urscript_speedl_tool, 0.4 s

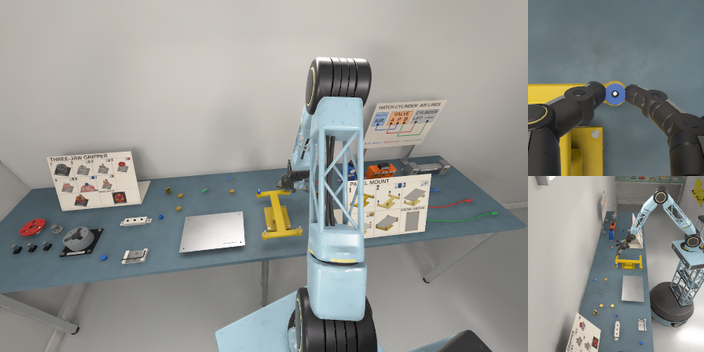R 136 818 809, -4 87 50, 100 0 7, 17, tips 0 -22 176, 30 107 170, 0 18 178, -30 107 170. Base. Camera 928, 0 68 74, 100 0 0

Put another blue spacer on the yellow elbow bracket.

speedl(in_tool([-0.011, 0.000, 0.021, 0.00, 0.00, 0.00]), a=5)
rq_move(251)
set_thumb([0.000, 0.000, 0.000])
set_index([0.000, 0.000, 0.000])
set_middle([0.000, 0.000, 0.000])
set_ring([0.000, 0.000, 0.000])
set_base([0.000, 0.000, 0.000])
